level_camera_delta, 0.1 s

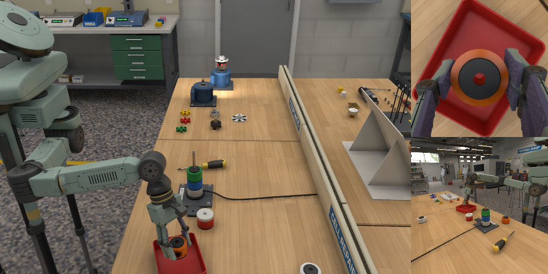R -90 762 730, 24 94 -24, -70 0 -71, 55. Base. Camera 848, -1 49 87, 100 2 0

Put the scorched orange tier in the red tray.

R501532500500500500494 B500500500
